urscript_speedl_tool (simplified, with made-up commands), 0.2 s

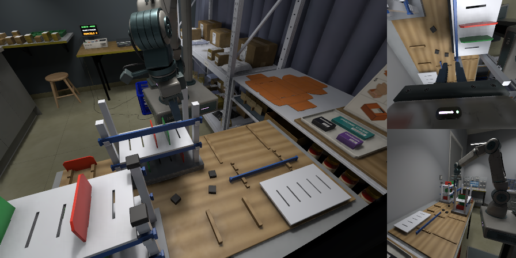R -55 292 430, 16 99 6, -33 0 94, 18. Base. Camera 1420, -1 63 78, 100 1 0

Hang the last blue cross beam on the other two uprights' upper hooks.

speedl(in_tool([-0.209, -0.099, 0.090, 0.05, -0.04, -0.01]), a=5)
rq_move(213)
set_base([0.000, 0.000, 0.00])
